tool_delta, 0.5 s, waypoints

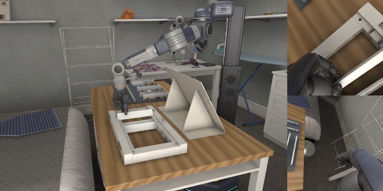R 190 163 1901, 0 100 0, -96 0 29, 96, tips 15 -12 123, 21 106 124, 4 106 125, -13 107 122, -28 104 102. L -102 426 1014, 16 83 -54, 20 -56 -80, 1, tips 15 -39 125, 24 -56 125, 7 -55 125, -10 -43 56, -22 -42 51. Base. Camera 490, -1 31 95, 100 2 0

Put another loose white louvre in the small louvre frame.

R500500500 L500500512500499500499t500487495i499505498m499507497r500500500l501501501 B500500500
